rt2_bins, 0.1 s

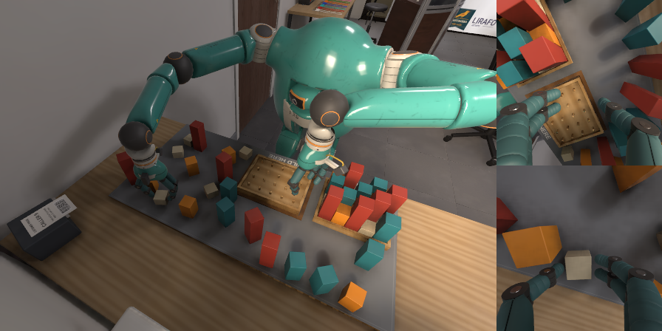R 649 -289 807, 0 0 -100, -46 89 0, 45, tips 0 -31 145, 12 30 147, -12 30 147. L 484 109 924, 0 0 -100, 92 -40 0, 55, tips 0 36 146, 12 -35 147, -12 -35 147. Base. Camera 900 151 1406, -61 -31 -73, -48 88 2

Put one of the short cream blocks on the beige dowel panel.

0 128 128 127 128 128 128 185 128 129 128 128 127 128 128 127 128 128 128 128 128 128 128 143 128 128 128 128 128 128 128 128 128 128 128 128
